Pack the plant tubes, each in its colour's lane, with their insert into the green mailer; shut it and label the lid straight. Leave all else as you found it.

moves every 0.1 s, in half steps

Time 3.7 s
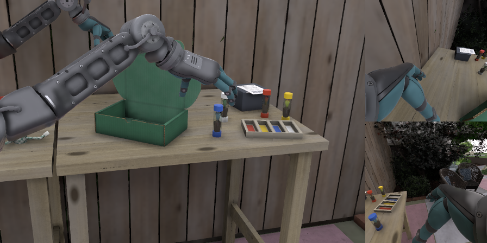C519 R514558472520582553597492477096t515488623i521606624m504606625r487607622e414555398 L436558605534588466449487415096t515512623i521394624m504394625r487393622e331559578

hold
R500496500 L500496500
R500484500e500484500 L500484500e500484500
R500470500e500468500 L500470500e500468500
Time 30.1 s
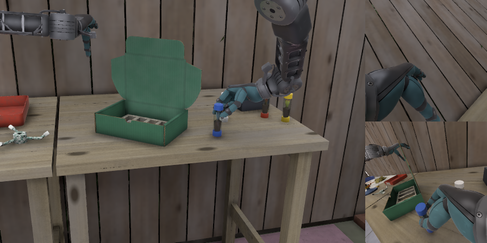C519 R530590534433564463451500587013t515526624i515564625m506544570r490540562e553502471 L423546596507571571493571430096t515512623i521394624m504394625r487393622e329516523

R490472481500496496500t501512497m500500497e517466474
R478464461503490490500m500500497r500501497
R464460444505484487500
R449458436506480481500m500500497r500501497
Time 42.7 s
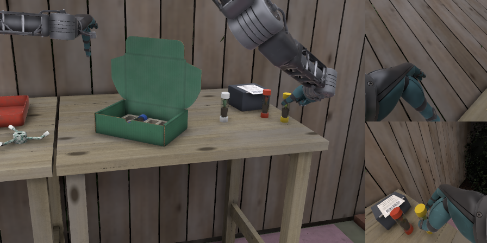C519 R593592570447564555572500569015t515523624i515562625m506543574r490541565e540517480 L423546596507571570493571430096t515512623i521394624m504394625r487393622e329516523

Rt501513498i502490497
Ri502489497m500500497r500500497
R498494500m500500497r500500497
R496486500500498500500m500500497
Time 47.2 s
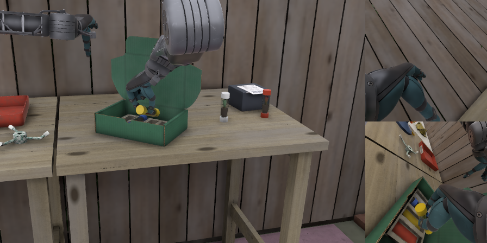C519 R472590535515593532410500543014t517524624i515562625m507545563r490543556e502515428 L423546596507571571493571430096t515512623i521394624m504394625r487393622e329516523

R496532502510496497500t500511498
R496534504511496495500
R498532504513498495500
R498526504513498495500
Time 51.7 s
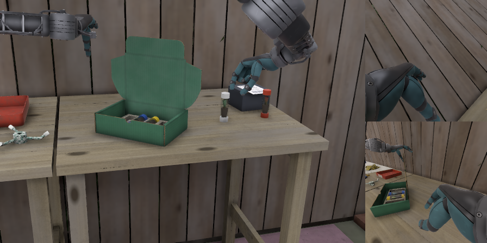C519 R545574544448582478450491586019t515523624i515571626m507543574r490540566e544508459 L423546596507571571493571430096t515512623i521394624m504394625r487393622e329516523

R535532582481524522500
R525534587481524522500
R515536586484524520500
R505536579486524519500
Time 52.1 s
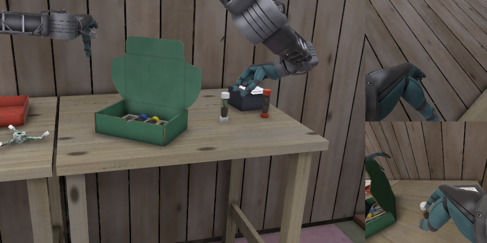C519 R549581562432570479466496594019t515523624i515571626m507543574r490540566e543515483 L423546596507570571493571430096t515512623i521394624m504394625r487393622e329516523

R499530562489520513500
R497522544491514509500
R497512526494508503500
R499506510
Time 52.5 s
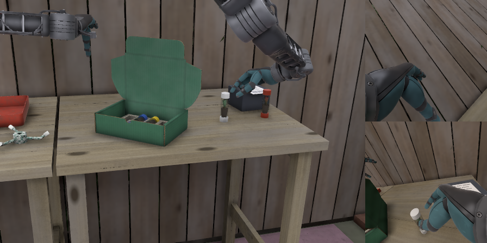C519 R548584570426564481475500597019t515523624i515571626m507543574r490540566e540516496 L423546596507571571493571430096t515512623i521394624m504394625r487393622e329516523

hold
hold
hold
R494506499t500493500i499506500
R488512499
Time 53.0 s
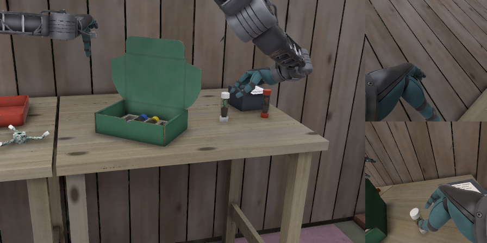C519 R548585570426564481475500597020t515522624i515572626m507543574r490540566e540516496 L423546596507571571493571430096t515512623i521394624m504394625r487393622e329516523

R478518496
R474520495i500502500
R475520493
R476520495
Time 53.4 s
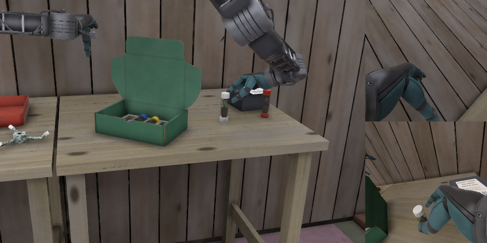C519 R543588569426564481475500597029t515516624i515577626m507543574r490540566e538518494 L423546596507571570493571430096t515512623i521394624m504394625r487393622e329516523

R480516496
R486512498
R494506499
R498502500
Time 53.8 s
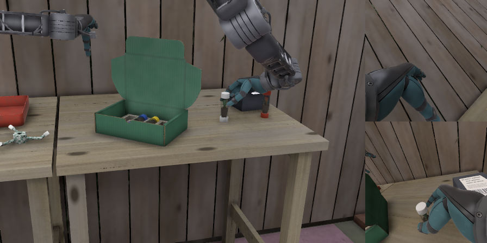C519 R540592568426564481475500597029t515516624i515577626m507543574r490540566e537520493 L423546596507571570493571430096t515512623i521394624m504394625r487393622e329516523

hold
hold
Rt500506500i500494500
hold
Ri500494500
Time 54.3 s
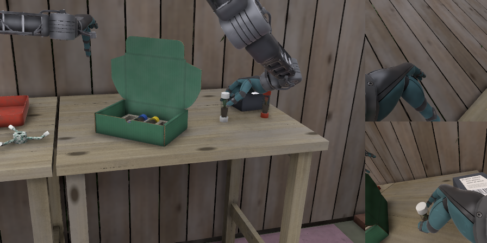C519 R540592568426564481475500597025t515518624i515575626m507543574r490540566e537520493 L423546596507571571493571430096t515512623i521394624m504394625r487393622e329516523

Rt500504500i500493500
Rt500504500i500494500
Ri500493500
Rt500504500i500493500
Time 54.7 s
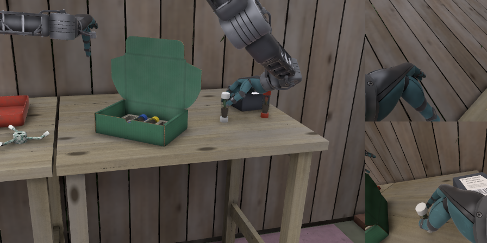C519 R540592568426564481475500597015t515524624i515566626m507543574r490540566e537520493 L423546596507571571493571430096t515512623i521394624m504394625r487393622e329516523

Rt500504500i501493500
Rt500502500i500496499
Rt500507498i501493497m500500498r500500499
Rt501512497i502489496m500500497r500500497
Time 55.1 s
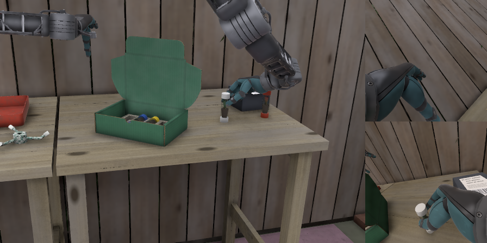C519 R540592568426564481475500597014t515524625i515564626m507543574r490540566e537520493 L423546596507571571493571430096t515512623i521394624m504394625r487393622e329516523

Rt501513497
Ri502488497m500500497r500500497
R500494500m500500497r500500497
R500486496502500500500m500500497
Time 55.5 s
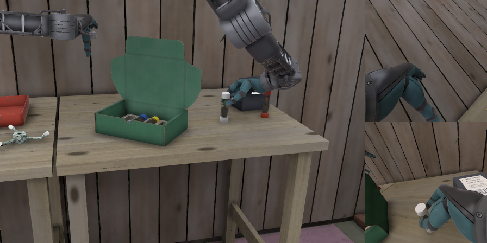C519 R540591568426564481475500597013t515525624i516563626m507543570r490540562e537520493 L423546596507571571493571430096t515512623i521394624m504394625r487393622e329516523

R502476482506500497500m500500497r500500497
R500470466511498493500
R496468441515492490500t502512497m500500497r500501497
R490468422520488484500e506484390
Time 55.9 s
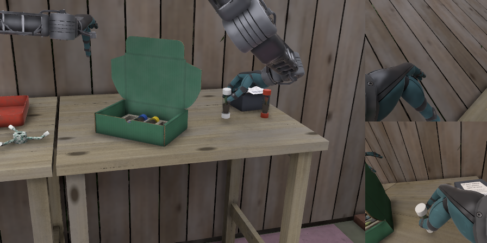C519 R540586562430569484473494596013t515525624i516563626m507544567r490541559e538520480 L423546596507571570493571430096t515512623i521394624m504394625r487393622e329516523

R480468407524486481500m500500497r500501498e502474373
R468466402526484479500e496464371
R454464404526482479500m500501498r500501499e489454376
R443462411526482479500e485446384
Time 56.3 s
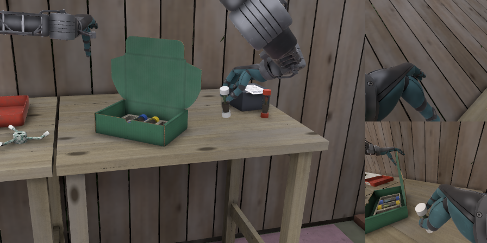C519 R534579542443582491460482590013t515526624i516563626m507544564r490542557e537512453 L423546596507571570493571430096t515512623i521394624m504394625r487393622e329516523

R432466418524480479500e481442395
R423470427523480476500
R416474439521480476500
R409478448519480476500
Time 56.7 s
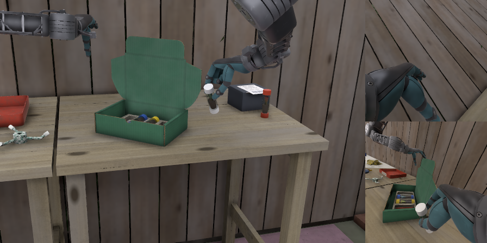C519 R520573527459591499444476580013t515526624i516563626m507545564r490542557e533500432 L423546596507571570493571430096t515512623i521394624m504394625r487393622e329516523

R404484461519480474500
R398492475519480474500
R395500489517480474500
R393508502517482474500
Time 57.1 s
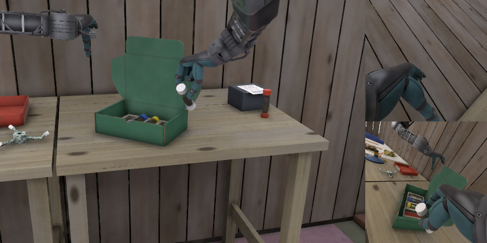C519 R502571521475597506431478569013t515526624i516563626m507545564r490542557e527493423 L423546596507571570493571430096t515512623i521394624m504394625r487393622e329516523

R394514517517482474500
R394520529517484474500e453552507
R399528539517484474500e428574514
R402534548515486473500
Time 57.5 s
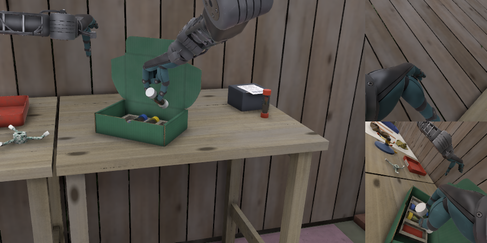C519 R478575526494598518418485555013t516526624i516563626m507545564r490542557e517503424 L423546596507571571493571430096t515512623i521394624m504394625r487393622e329516523

R408538554513488473500
R415538559513490475500
R423538556510490479500e411562543
R436536551510492483500e423548542
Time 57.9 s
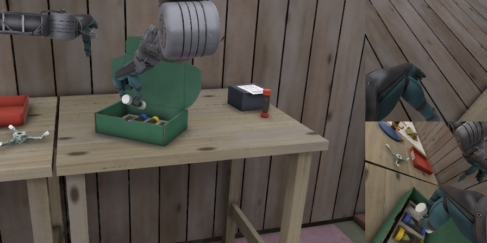C519 R460583538509596527412495548013t516526624i516563626m507545564r490542557e498519432 L423546596507571571493571430096t515512623i521394624m504394625r487393622e329516523

R453528539507494487500
R471518525505496492500
R489508513
R498502504
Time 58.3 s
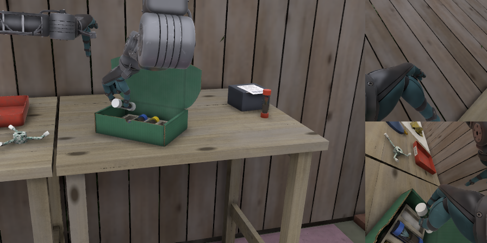C519 R453587545514594531411499545013t516526624i516563626m507545564r490542557e490523437 L423546596507571571493571430096t515512623i521394624m504394625r487393622e329516523

hold
R500500498500500498500
R500500500
hold
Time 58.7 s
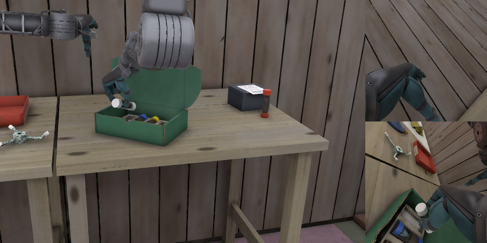C519 R453587545515594531410500545013t516526624i516563626m507545564r490542557e490523437 L423546596507571570493571430096t515512623i521394624m504394625r487393622e329516523

R500502500
R500508500502500500500
R500516500504498498500
R500526500506498497500
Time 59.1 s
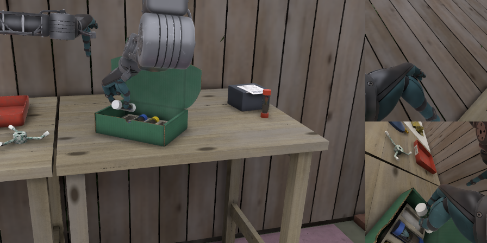C519 R453589545515593532410500544013t516526624i516563626m507545564r490542557e490523437 L423546596507571570493571430096t515512623i521394624m504394625r487393622e329516523

R500534500511498495500
R500536500511500493500
R500532500511500493500
R498526502511500495500
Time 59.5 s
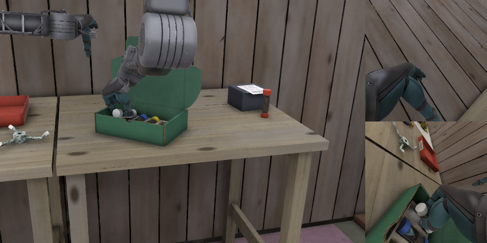C519 R453596545519590539410500544013t516526624i516563626m507545564r490542557e491523437 L423546596507571570493571430096t515512623i521394624m504394625r487393622e329516523

R502520502511498495500
R502516502511500495500
R502512502511500495500
R498510500508500497500
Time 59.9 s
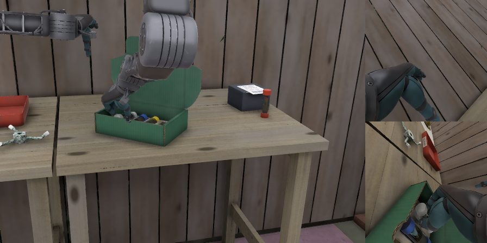C519 R453600546522586546410500543013t516526624i516563626m507545564r490542557e491523437 L423546596507571570493571430096t515512623i521394624m504394625r487393622e329516523

R500506500506500497500
R500504500
hold
hold
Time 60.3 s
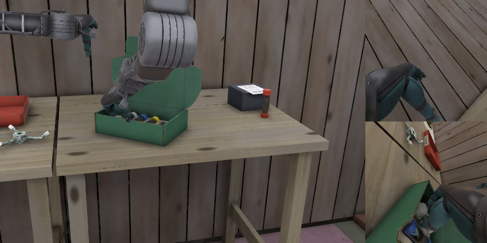C519 R453601546523584549410500543013t516526624i516563626m507545564r490542557e491523436 L423546596507571570493571430096t515512623i521394624m504394625r487393622e329516523

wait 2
Rt500509498i501491497m500500499r500501499
Rt500503499i500497499r500501500
Rt500499500i500501500m500500501r500499500
Rt500497500i500503500m500500501r500499501
Rt500495500i500505500
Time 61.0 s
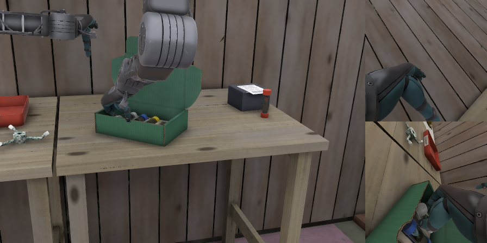C519 R453601546523584548410500543015t515524624i515565626m507544563r490542556e491523437 L423546596507571570493571430096t515512623i521394624m504394625r487393622e329516523

hold
hold
Ri500503500
Rt500496500i500503500
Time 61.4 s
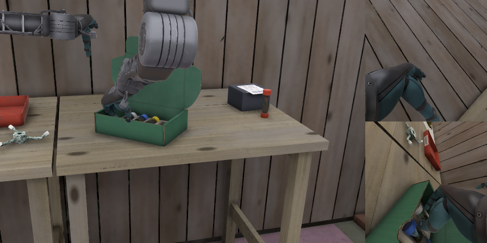C519 R454601546523584548410500543018t515523624i515567625m507545564r490542557e491523437 L423546596507571570493571430096t515512623i521394624m504394625r487393622e329516523

R498492500t500495500i500504500
R500482500
R506468497498502502500t501496501e490490485
R517458494496506504500t500503500i500504500m500500502r500500502e490484479
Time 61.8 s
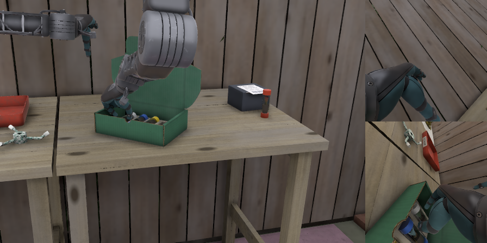C519 R454597546523585548410499544024t515518624i515571625m507545564r490542557e490522435 L423546596507571571493571430096t515512623i521394624m504394625r487393622e329516523

R536452486491512507500i500501500m500499505r500499505
R555452476485518510500m499500506r500499505
R570454467480522516500t500502500i500498500m499500506r500499505
R576458464480526520500m499500505r500499504
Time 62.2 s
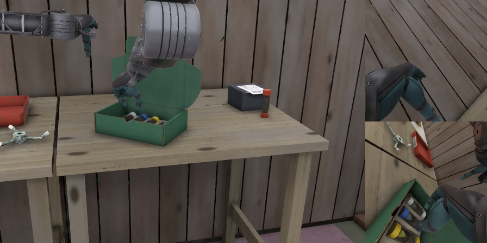C519 R464587541521591536416497554021t516522624i515572625m506544570r490541562e493517429 L423546596507571570493571430096t515512623i521394624m504394625r487393622e329516523

R580462464481526522500m500500502r500499504e537466470
R580468464481526524500m500500502
R578474464483526524500m500500502
R578478466483526524500t499501500
